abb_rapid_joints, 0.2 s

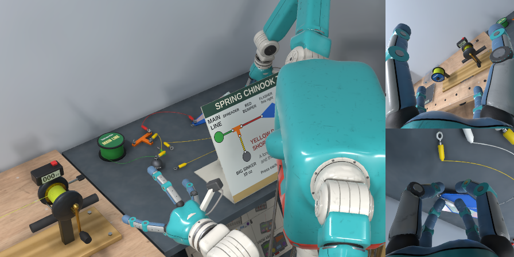R joints 32 129 -95 122 75 -23 -7, 134 -645 85, 8 -22 -97, 91 41 -2, 26, tips 0 -20 123, 20 0 123, 0 20 123, -20 0 123. L joints 7 56 33 130 -75 56 -102, 393 322 431, 66 -75 -7, -74 -67 5, 126, tips 0 73 123, 73 0 123, 0 -73 123, -73 0 123. Torso joints 526. Base. Camera 278 1261 1258, 4 -82 -57, -100 -3 -3
T_ROB_R: MoveAbsJ [31.8,128.6,-94.6,122.2,74.6,-23.5,-6.7], vmax, fine, tool0;
T_ROB_R: g_MoveTo 25.8;
T_ROB_R: Set_thumb [0.0,-19.6,123.1];
T_ROB_R: Set_index [20.0,0.0,123.2];
T_ROB_R: Set_middle [0.0,19.6,123.3];
T_ROB_R: Set_ring [-19.5,0.0,123.2];
T_ROB_L: MoveAbsJ [6.7,56.4,33.0,129.7,-74.6,56.3,-101.6], vmax, fine, tool0;
T_ROB_L: g_MoveTo 126.1;
T_ROB_L: Set_thumb [0.0,72.7,123.1];
T_ROB_L: Set_index [72.8,0.0,123.1];
T_ROB_L: Set_middle [0.0,-72.8,123.1];
T_ROB_L: Set_ring [-72.8,0.0,123.1];
Set_torso [525.8];
Set_base [0.0,0.0,0.0];

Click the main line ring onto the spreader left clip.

T_ROB_R: MoveAbsJ [31.0,128.4,-97.5,116.4,102.8,-22.1,-39.8], vmax, fine, tool0;
T_ROB_R: g_MoveTo 25.9;
T_ROB_R: Set_thumb [0.0,-18.8,123.1];
T_ROB_R: Set_index [19.5,0.0,123.7];
T_ROB_R: Set_middle [0.0,19.9,123.4];
T_ROB_R: Set_ring [-19.6,0.0,123.3];
T_ROB_L: MoveAbsJ [6.7,56.4,33.1,129.7,-74.6,56.3,-101.5], vmax, fine, tool0;
Set_base [0.1,0.0,0.0];
